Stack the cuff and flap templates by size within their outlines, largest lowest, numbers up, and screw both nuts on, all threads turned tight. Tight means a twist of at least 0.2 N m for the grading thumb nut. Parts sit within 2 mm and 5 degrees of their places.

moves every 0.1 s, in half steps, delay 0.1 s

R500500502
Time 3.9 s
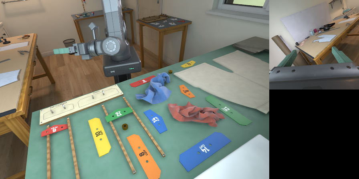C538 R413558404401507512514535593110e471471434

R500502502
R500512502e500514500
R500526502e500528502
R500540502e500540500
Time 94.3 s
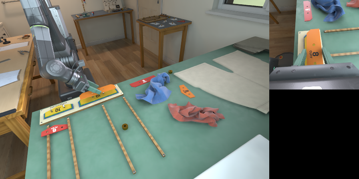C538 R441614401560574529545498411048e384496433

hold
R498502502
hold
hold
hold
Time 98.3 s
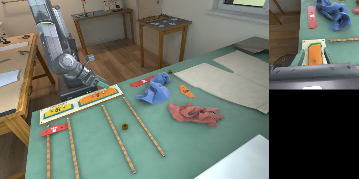C538 R453610410559575532547500412059e389495439

R594494551
R593498549
R593504549
R591508550
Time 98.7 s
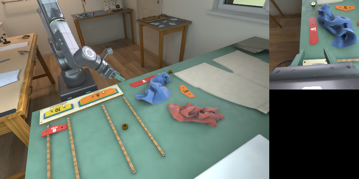C538 R473609421559575532548500412059e397495443

R587512548
R580518543
R569524537
R556528531500498500500
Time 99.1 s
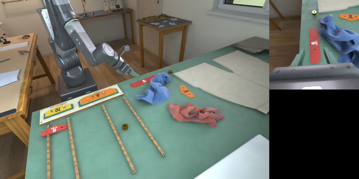C538 R492611432559575532548500412059e409498444

R540530522
R527530516
R518524509
R511516506
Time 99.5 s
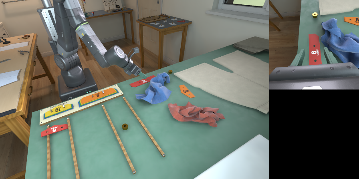C538 R502618437558575532548500413059e419502443

R504508501
hold
hold
hold
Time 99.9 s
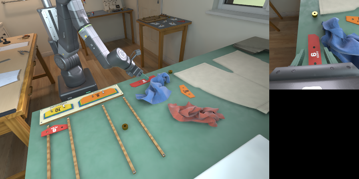C538 R504620438558575532548500412059e422503442

hold
hold
R496496501
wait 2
R498500500
hold
R498500500
R498510500
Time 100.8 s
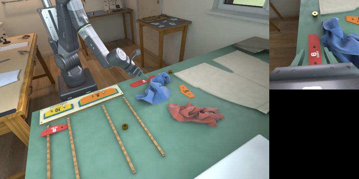C538 R504620438558575532548500412059e421503443

R498522500500502498500
R500526502
R500526502
R498522500
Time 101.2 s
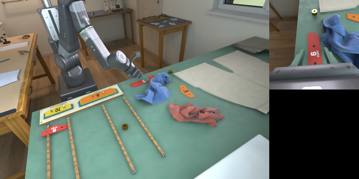C538 R504624438559574532548500412059e425505442

R498514500
hold
hold
R498500500500500500480
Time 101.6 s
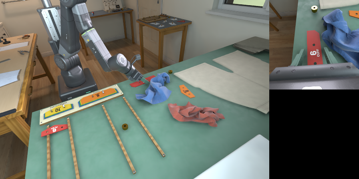C538 R504627438559574532548500412059e427507441

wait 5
R500500500500500500492
hold
hold
R496490503
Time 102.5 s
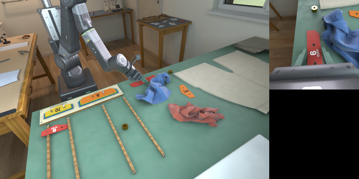C538 R504627438559574532548500412045e427507441

R497476505
R496458503498508500500
R497444496498516498500
R497438494498528498500
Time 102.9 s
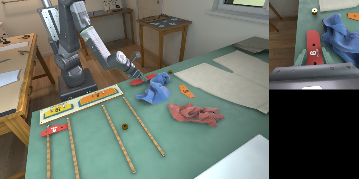C538 R504623438560574530546500411045e423504443

R497436492498538498500
R494430491499548496500
R489426486499552494500
R485434484501548494500
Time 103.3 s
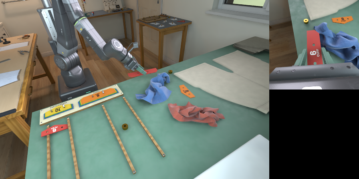C538 R503609437567574512520498402045e411497453

R483446485503542493500
R481454483505538495500
R477458482507536495500
R474462480507536493500
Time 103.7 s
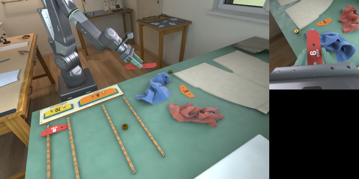C538 R500597433570571491487500401045e398492461

R470466481507536493500
R468470477507538495500
R466474477509538494500
R464480476509536494500
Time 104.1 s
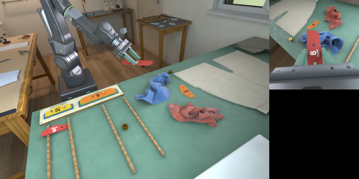C538 R494589429569568476461507408045e388491465

R462482476510536496500
R459486474510536496500
R460490476510536496500
R459494474510536496500
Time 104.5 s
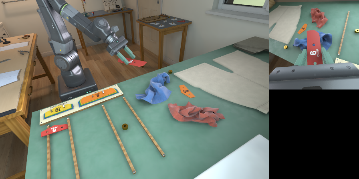C538 R486586424563568463438515423045e381490468

R457496475510538496500
R451498472512544496500
R444500467513550496500
R440506465514554498500
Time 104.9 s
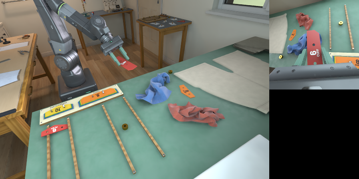C538 R476585418552570451419523446045e376490469

R440508467514554500500
R442512469514554500500
R442516471512556502500
R443522473511556504500
